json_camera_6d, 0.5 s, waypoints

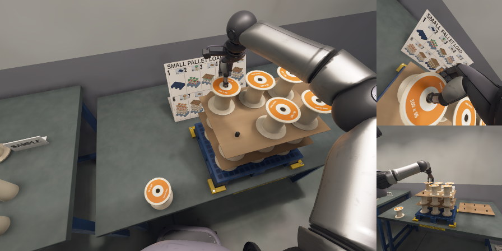R 123 -147 590, 6 81 59, -1 -59 81, 29, tips 13 14 105, 18 59 104, 3 54 105, -10 56 102. Base. Camera 756, 0 -57 -82
{"arm": {"position": [0.123, -0.147, 0.590], "rotation": [-0.998, 0.053, 0.023, -0.013, -0.591, 0.807], "gripper": 0.029, "thumb": [0.013, 0.014, 0.105], "index": [0.018, 0.059, 0.104], "middle": [0.003, 0.054, 0.105], "ring": [-0.010, 0.056, 0.102]}, "base": [0.000, 0.000, 0.000]}

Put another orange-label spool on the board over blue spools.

{"arm": {"position": [0.123, -0.159, 0.575], "rotation": [-0.998, 0.052, 0.024, -0.012, -0.591, 0.807], "gripper": 0.052, "thumb": [0.013, 0.007, 0.104], "index": [0.018, 0.070, 0.105], "middle": [0.003, 0.071, 0.105], "ring": [-0.010, 0.071, 0.102]}, "base": [0.000, 0.000, 0.000]}
